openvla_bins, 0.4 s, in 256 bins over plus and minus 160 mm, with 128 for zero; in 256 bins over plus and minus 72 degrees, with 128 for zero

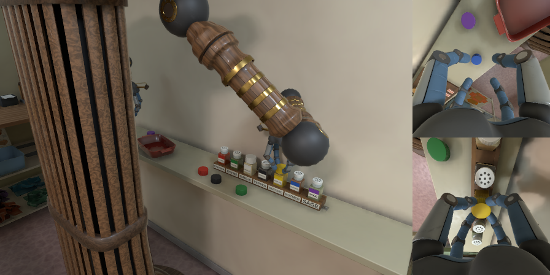R 311 117 1162, -1 92 39, 98 -6 17, 40, tips 0 -27 178, 28 0 178, 1 32 178, -32 0 178. L -446 -151 1638, 0 92 39, 77 25 -59, 75, tips 0 47 179, 47 0 179, 0 -47 179, -47 0 179. Base. Camera 1531, 1 -92 -39

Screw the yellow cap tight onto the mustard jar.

129 128 129 128 188 153 33 128 128 128 128 128 128 128 128 128 128 128 128 128 128 128 128 128 128 98 128 128 128 128 128 128 128 128 128 128 128 128 128 128 128
